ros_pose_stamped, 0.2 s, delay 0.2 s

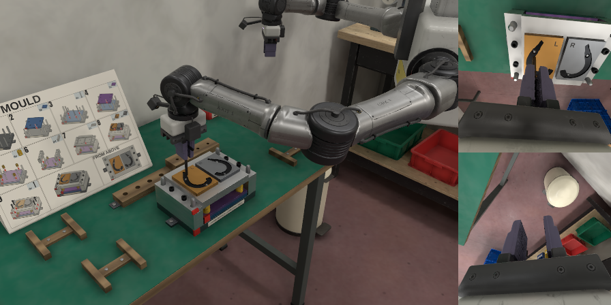R 523 -213 187, 0 1 -100, 27 -96 -1, 28. L 615 477 181, 2 0 -100, -61 -79 -1, 6. Base. Camera 312 1279 754, 19 -80 -56, -97 -24 1
right_pose: {position: {x: 0.5225, y: -0.2125, z: 0.1867}, orientation: {x: -0.990, y: -0.139, z: -0.001, w: 0.003}}
right_gripper: {position: 0.0278}
left_pose: {position: {x: 0.6154, y: 0.4771, z: 0.1810}, orientation: {x: -0.947, y: 0.322, z: -0.012, w: 0.002}}
left_gripper: {position: 0.0057}
base: {forward: 0.0000, left: 0.0000, turn_left: 0.000}

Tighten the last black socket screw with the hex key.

right_pose: {position: {x: 0.5226, y: -0.2125, z: 0.1867}, orientation: {x: -0.990, y: -0.139, z: -0.001, w: 0.003}}
left_pose: {position: {x: 0.5768, y: 0.4415, z: 0.1823}, orientation: {x: -0.995, y: -0.103, z: -0.010, w: 0.001}}
left_gripper: {position: 0.0000}
base: {forward: -0.0001, left: 0.0000, turn_left: 0.000}
